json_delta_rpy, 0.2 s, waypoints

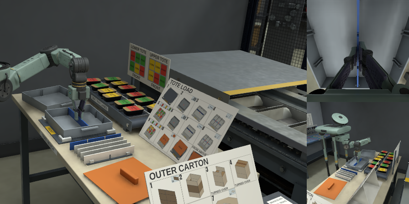R 541 -195 873, 0 0 -100, 100 1 0, 3. Base. Camera -78 -1677 1549, 54 77 -34, 84 -54 9

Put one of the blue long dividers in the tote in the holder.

{"arm": {"position": {"x": 0.8, "y": -0.4, "z": -5.7}, "grip": 0.00}, "base": {"forward": 0.1, "left": 0.0, "turn_left": 0.0}}
